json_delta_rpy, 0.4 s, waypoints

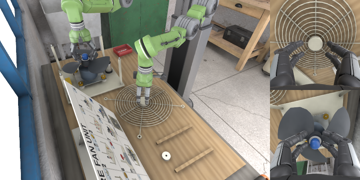R 663 -4 165, 0 0 -100, 96 -29 0, 40, tips 18 -28 147, 18 28 146, -18 28 147, -18 -28 147. L 520 300 62, -1 0 -100, 69 73 -1, 63, tips 18 39 147, 18 -39 147, -18 -40 147, -18 39 146. Base. Camera 877 728 630, -42 -59 -69, -82 58 1

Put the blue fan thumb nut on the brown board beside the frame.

{"right": {"position": {"x": 0.1, "y": -0.2, "z": -0.1}, "grip": 0.21, "thumb": {"thumb_x": 0.0, "thumb_y": 7.9, "thumb_z": 0.0}, "index": {"index_x": 0.0, "index_y": -7.1, "index_z": 0.0}, "middle": {"middle_x": 0.0, "middle_y": -7.4, "middle_z": 0.0}, "ring": {"ring_x": 0.0, "ring_y": 7.4, "ring_z": 0.0}}, "left": {"position": {"x": 0.2, "y": 0.0, "z": -0.1}, "thumb": {"thumb_x": 0.1, "thumb_y": 0.6, "thumb_z": -0.1}, "index": {"index_x": 0.0, "index_y": -0.5, "index_z": -0.4}, "middle": {"middle_x": 0.0, "middle_y": 0.3, "middle_z": 0.0}, "ring": {"ring_x": 0.0, "ring_y": 0.1, "ring_z": 0.0}}, "base": {"forward": 0.2, "left": -0.2, "turn_left": 0.0}}
